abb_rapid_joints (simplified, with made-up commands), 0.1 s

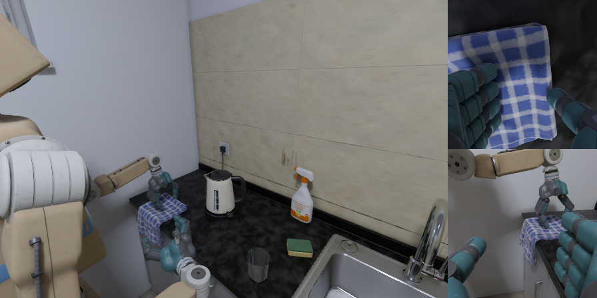R joints -17 7 98 98 -76 -8, 343 -59 924, 31 95 -4, 95 -31 -1, 109, tips 0 -69 181, 43 66 184, 14 66 184, -14 66 184, -43 66 184. L joints 29 10 73 13 -91 168, 602 242 837, 17 -5 -98, 94 -30 17, 72, tips 0 51 181, 43 -47 183, 14 -47 183, -14 -47 183, -43 -47 183. Torso joints 614. Camera -59 -652 1515, 76 55 -34, 58 -81 -3
T_ROB_R: MoveAbsJ [-17.2,7.1,98.3,97.7,-76.0,-8.0], v10, fine, tool0;
T_ROB_R: g_MoveTo 109.5;
T_ROB_R: Set_thumb [0.0,-68.8,180.5];
T_ROB_R: Set_index [42.7,66.4,183.6];
T_ROB_R: Set_middle [14.2,66.4,183.6];
T_ROB_R: Set_ring [-14.2,66.4,183.6];
T_ROB_R: Set_little [-42.7,66.4,183.6];
T_ROB_L: MoveAbsJ [29.2,9.7,73.3,12.7,-91.1,168.1], v10, fine, tool0;
T_ROB_L: g_MoveTo 72.0;
T_ROB_L: Set_thumb [0.0,50.8,180.6];
T_ROB_L: Set_index [42.7,-47.0,183.4];
T_ROB_L: Set_middle [14.2,-47.0,183.4];
T_ROB_L: Set_ring [-14.2,-47.0,183.4];
T_ROB_L: Set_little [-42.7,-47.0,183.4];
Set_torso [614.1];

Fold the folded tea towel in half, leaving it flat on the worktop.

T_ROB_R: MoveAbsJ [-17.2,7.1,98.3,97.6,-76.0,-8.0], v10, fine, tool0;
T_ROB_R: g_MoveTo 110.1;
T_ROB_R: Set_thumb [0.0,-69.4,180.4];
T_ROB_R: Set_index [42.7,66.6,183.7];
T_ROB_R: Set_middle [14.2,66.6,183.7];
T_ROB_R: Set_ring [-14.2,66.6,183.7];
T_ROB_R: Set_little [-42.7,65.6,183.6];
T_ROB_L: MoveAbsJ [28.6,9.6,73.4,12.7,-90.4,168.0], v40, fine, tool0;
T_ROB_L: g_MoveTo 73.7;
T_ROB_L: Set_thumb [0.0,50.1,180.5];
T_ROB_L: Set_index [42.7,-48.9,183.7];
T_ROB_L: Set_middle [14.2,-48.9,183.7];
T_ROB_L: Set_ring [-14.2,-48.9,183.7];
T_ROB_L: Set_little [-42.7,-48.9,183.7];
